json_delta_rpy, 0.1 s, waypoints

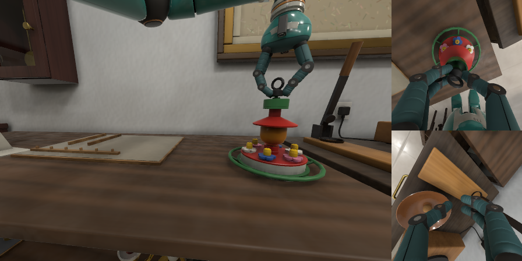R 694 -243 159, 25 31 -92, 37 85 39, 15, tips 0 -17 145, 12 16 147, -12 16 147. L 537 49 184, -2 1 -100, -12 -99 0, 15, tips 0 16 144, 12 -16 146, -12 -16 146. Base. Head 31 10. Camera 172 48 144, 84 51 -17, 52 -85 0

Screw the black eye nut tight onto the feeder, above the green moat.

{"right": {"position": {"x": 0.1, "y": -0.2, "z": 0.1}, "rotation": {"roll": 0.0, "pitch": 0.3, "yaw": 0.0}, "grip": 0.11, "thumb": {"thumb_x": 0.0, "thumb_y": 0.1, "thumb_z": 0.0}, "index": {"index_x": 0.0, "index_y": 0.1, "index_z": 0.0}, "middle": {"middle_x": 0.0, "middle_y": 0.1, "middle_z": 0.0}}, "left": {"position": {"x": 0.2, "y": -1.4, "z": -1.8}, "rotation": {"roll": -0.3, "pitch": -0.4, "yaw": -29.0}, "grip": 0.00, "thumb": {"thumb_x": 0.0, "thumb_y": -10.8, "thumb_z": -4.0}, "index": {"index_x": 0.0, "index_y": 10.3, "index_z": -3.9}, "middle": {"middle_x": 0.0, "middle_y": 8.3, "middle_z": -3.0}}, "base": {"forward": -0.7, "left": 0.4, "turn_left": 0.0}, "head": {"pan": -0.1, "tilt": 0.0}}
